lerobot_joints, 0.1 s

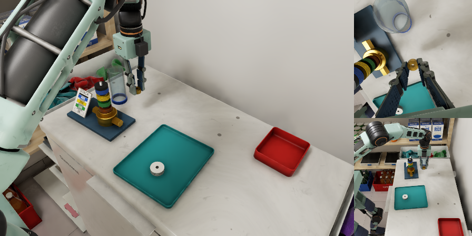R joints -9 54 35 73 -32 64 -40, 564 289 112, -1 -1 -100, 100 -5 0, 23. Torso joints 412. Base. Camera 97 -269 605, 58 48 -66, 65 -76 3
{"j1.pos": -8.9, "j2.pos": 54.0, "j3.pos": 35.1, "j4.pos": 72.6, "j5.pos": -31.8, "j6.pos": 63.6, "j7.pos": -40.0, "grip.pos": 17, "t1.pos": 412.1, "forward.pos": 0.0, "left.pos": 0.0, "turn_left.pos": 0.0}

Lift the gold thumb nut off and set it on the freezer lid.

{"j1.pos": -12.3, "j2.pos": 56.8, "j3.pos": 28.0, "j4.pos": 72.2, "j5.pos": -28.2, "j6.pos": 57.9, "j7.pos": -16.9, "grip.pos": 10, "t1.pos": 412.1, "forward.pos": -0.1, "left.pos": 0.1, "turn_left.pos": 0.0}
